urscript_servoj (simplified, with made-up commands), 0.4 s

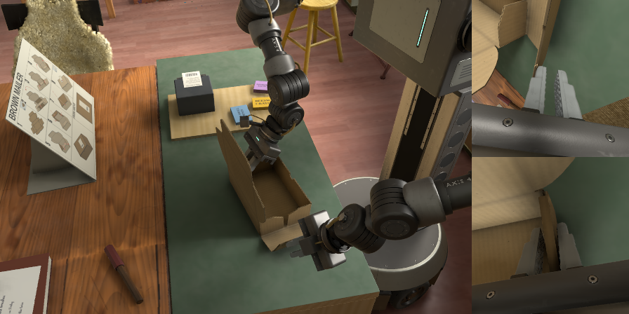R joints 87 -6 -120 88 -64 -39 7, 570 -4 793, 62 -2 -78, -3 -100 0, 18. L joints 88 54 -112 88 -31 15 -47, 593 314 840, 32 -53 -78, 3 83 -55, 12. Torso joints 688. Base. Camera 925 799 1670, -28 -67 -69, -91 42 -4
right: servoj([1.5220, -0.0973, -2.0984, 1.5290, -1.1180, -0.6799, 0.1233])
right: rq_move(213)
left: servoj([1.5281, 0.9344, -1.9621, 1.5409, -0.5336, 0.2573, -0.8139])
left: rq_move(226)
set_torso([0.688])
set_base([0.000, 0.000, 0.0000])

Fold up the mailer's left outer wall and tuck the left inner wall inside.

right: servoj([1.5069, -0.1123, -2.1144, 1.5117, -1.1216, -0.7123, 0.1413])
left: servoj([1.4227, 0.9570, -1.9057, 1.6228, -0.3767, 0.1452, -0.7836])
left: rq_move(110)
set_base([0.000, 0.000, 0.0004])
